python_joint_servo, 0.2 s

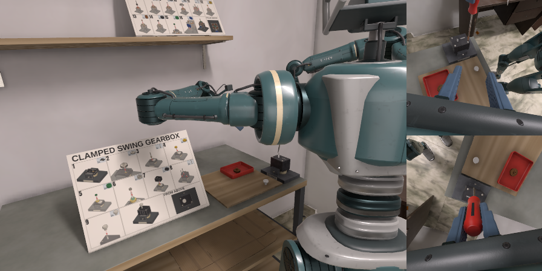R joints 117 4 -112 84 -56 67 -91, 442 72 265, -1 15 -99, 33 93 14, 22. L joints 90 79 -89 106 -48 71 -69, 409 261 262, 1 -71 -70, -100 -1 -1, 42. Torso joints 487. Base. Camera -549 346 530, 95 6 -30, 5 -100 -6
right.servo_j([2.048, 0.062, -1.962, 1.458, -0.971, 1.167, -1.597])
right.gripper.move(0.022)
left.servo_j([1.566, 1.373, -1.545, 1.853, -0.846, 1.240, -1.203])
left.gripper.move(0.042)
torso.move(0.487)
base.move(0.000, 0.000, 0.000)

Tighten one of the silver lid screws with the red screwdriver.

right.servo_j([2.091, 0.007, -2.027, 1.421, -0.903, 1.170, -1.233])
right.gripper.move(0.000)
left.servo_j([1.556, 1.407, -1.533, 1.777, -0.824, 1.318, -1.285])
